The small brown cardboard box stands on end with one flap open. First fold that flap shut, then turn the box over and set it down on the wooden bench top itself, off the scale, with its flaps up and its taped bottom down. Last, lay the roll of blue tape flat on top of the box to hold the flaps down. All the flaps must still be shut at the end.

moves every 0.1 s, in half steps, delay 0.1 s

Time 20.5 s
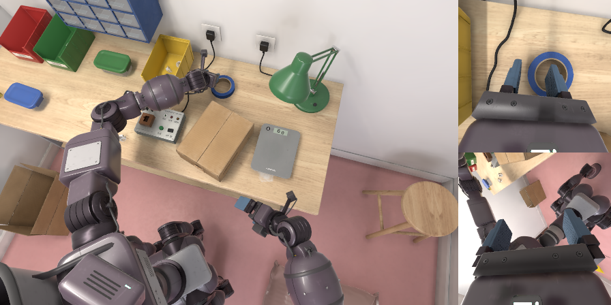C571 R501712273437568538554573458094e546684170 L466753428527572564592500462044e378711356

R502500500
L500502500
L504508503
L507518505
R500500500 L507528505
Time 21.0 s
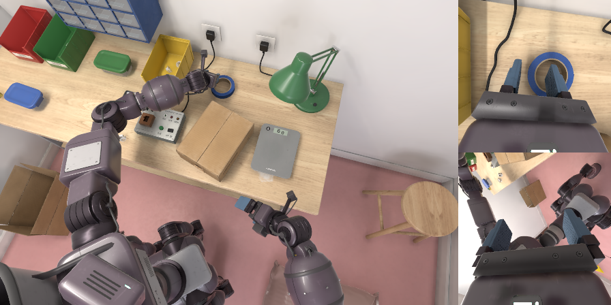C571 R501712273437568538554573458094e546684170 L466754428527572564592500462044e379712356

L507536507
L503538505
L502534500500500500460
L500526500500500500460
L500518500500500500460
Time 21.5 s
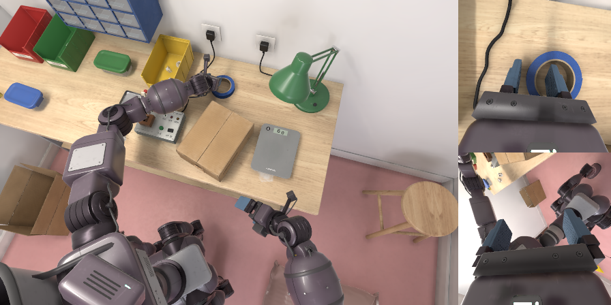C571 R501712273437568538554573458094e546684170 L468762429527572564592500462044e382717354

L498508500
L498502500500500500461
L500492500
L500480500
L500464500
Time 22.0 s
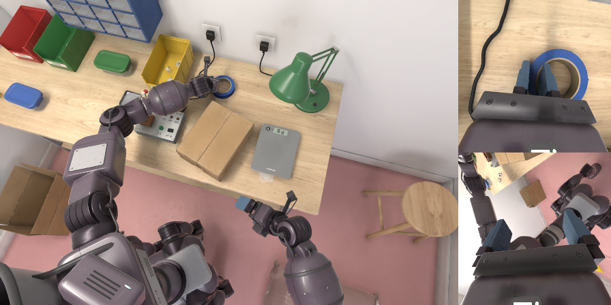C571 R501712273437568538554573458094e546684170 L468764429527572564592500461020e382718354

L500456500
L502462500
L500474500
L500486500
hold
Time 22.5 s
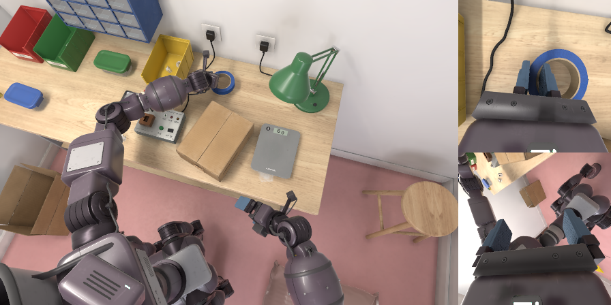C571 R501712273437568538554573458094e546684170 L468755429527572564592500461020e381713355

hold
hold
L503490492
L505478483
L508462469
L512448457500502500500
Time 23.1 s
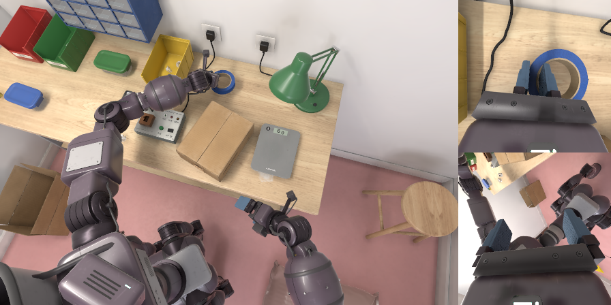C571 R501712273437568537554573458094e546684170 L468753427527572564592500462020e380712356

L513438449
L514436444500502500500
L511444437500506500500
L506456432498508500500
L501472427498512500500
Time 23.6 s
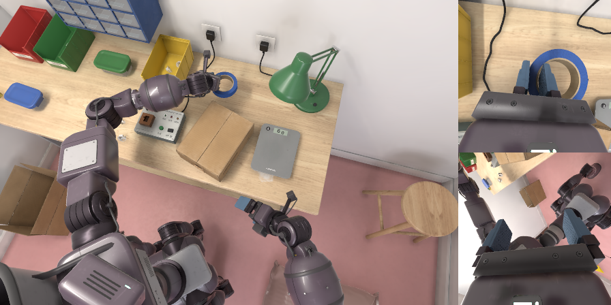C571 R501712273437568537554573458094e546684170 L471737413528572564591500459020e375705357

L496486422500514500500
L490496417500516500500
L489498415498518500500
L489500415498518500500
L491500415500518500500
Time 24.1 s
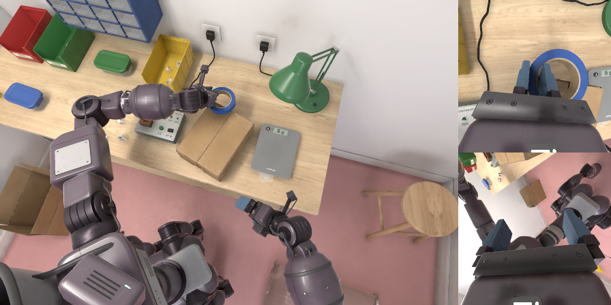C571 R501712273437568537554573458094e546684170 L470733392537572559585500447020e366700356

L491502415500518500500
L490500417498518500500
L491502425498518500500
L493506438500514500500
L494516456500508500500
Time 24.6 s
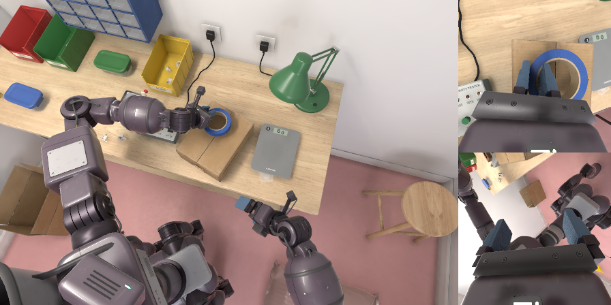C571 R501712273437568538554573458094e546684170 L467733369546572552575500434020e359698354

L496522475498506500500
L500524490
L501522496
L500518500
L500512500500500500526
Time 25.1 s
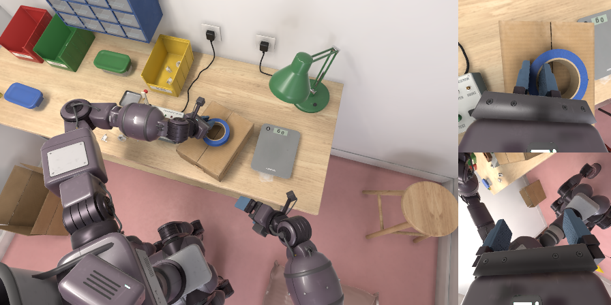C571 R501712273437568538554573458094e546684170 L466739363548572549572500430020e358701353

hold
hold
hold
hold
hold
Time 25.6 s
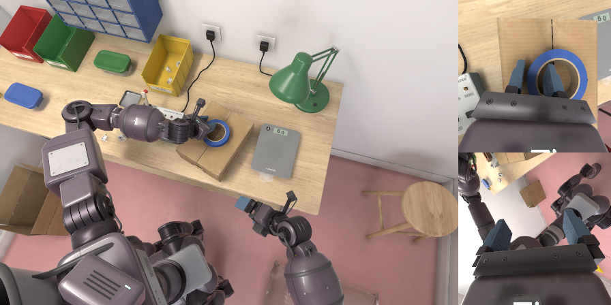C571 R501712273437568538554573458094e546684170 L466740363548572550572500430042e358702353

hold
hold
L500494500
L500486500e501482504
L500472500
L498460500500500500509
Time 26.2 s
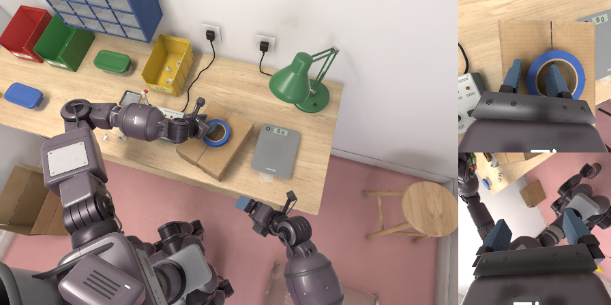C571 R501712273437568538554573458094e546684170 L466738363548572549572500430046e358701353

L496448501
L491440505500500500527
L487430506
L483424505500500500528
L483426505
